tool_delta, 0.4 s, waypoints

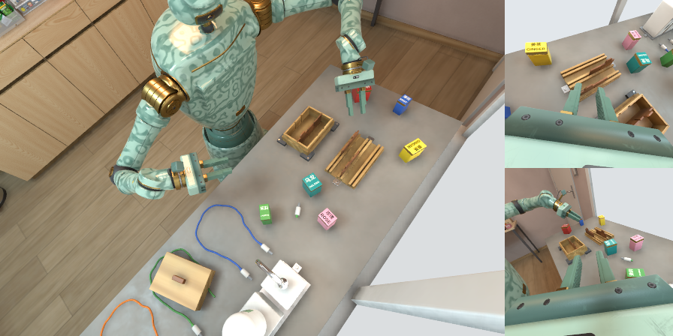R -190 654 336, 90 28 32, 34 -1 -94, 28. L 226 736 545, 8 65 -75, -99 0 -11, 28. Base. Camera 870, -15 89 44, 99 17 0

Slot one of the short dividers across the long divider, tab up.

R494526649519470488500 L504461501459502535500 B500500500
